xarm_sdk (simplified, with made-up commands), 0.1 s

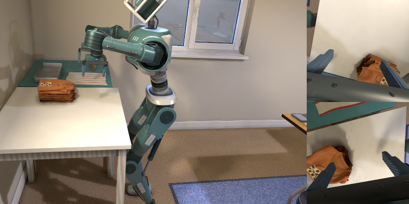R 385 -271 1003, 9 0 -100, -100 -2 -9, 110. L 348 -11 999, 12 -14 -98, 96 27 8, 110. Base. Camera 320 1622 1526, -19 -90 -39, -98 17 8
right.set_servo_cartesian([384.8, -270.8, 1002.8, -175.0, 0.0, -88.6])
right.set_gripper_position(850)
left.set_servo_cartesian([348.5, -10.8, 999.5, 175.3, 9.8, 105.1])
left.set_gripper_position(850)
base.move(0.0, 0.0, 0.0)

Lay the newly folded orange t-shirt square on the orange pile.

finish()
